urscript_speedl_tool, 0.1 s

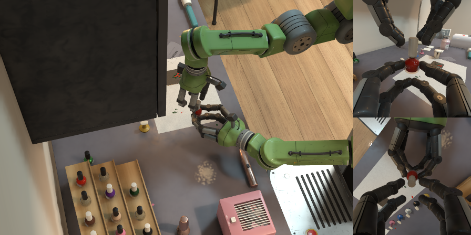R 85 1397 968, 0 100 0, -47 1 -88, 24, tips 18 -20 146, 18 20 146, -18 20 147, -18 -20 146. L 107 1464 955, -78 17 60, 61 0 79, 22, tips 18 18 146, 18 -20 146, -18 -5 145, -18 5 145. Camera 2319, 2 84 54, 100 -3 0

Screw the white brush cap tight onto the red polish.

speedl(in_tool([0.013, 0.038, -0.005, 0.00, -0.01, -2.08]), a=5) # right
rq_move(206) # right
set_thumb([0.000, 0.000, 0.000]) # right
set_index([0.000, 0.000, 0.000]) # right
set_middle([0.000, 0.000, 0.000]) # right
set_ring([0.000, 0.000, 0.000]) # right
speedl(in_tool([0.000, 0.000, 0.000, 0.00, 0.00, 0.00]), a=5) # left
rq_move(240) # left
set_thumb([0.000, 0.000, 0.000]) # left
set_index([0.000, 0.000, 0.000]) # left
set_middle([0.000, 0.000, 0.000]) # left
set_ring([0.000, 0.000, 0.000]) # left
